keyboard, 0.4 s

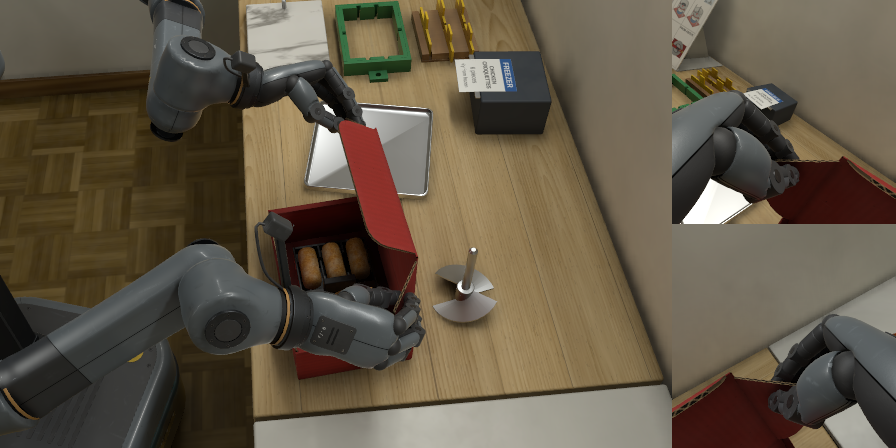R 70 775 491, 51 58 64, 79 0 -62, 0, tips 16 36 123, 24 51 123, 6 53 124, -13 55 123. L 15 770 767, 71 57 -42, -52 1 -86, 0, tips 17 -38 123, 24 -52 125, 6 -55 126, -13 -57 120. Base. Camera 1774, 0 79 61, 100 1 0

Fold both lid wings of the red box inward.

R> a15 w12 e11 index 0 -1 0 middle 0 -1 0 L> a10 f1 s15 q11 middle 0 1 0
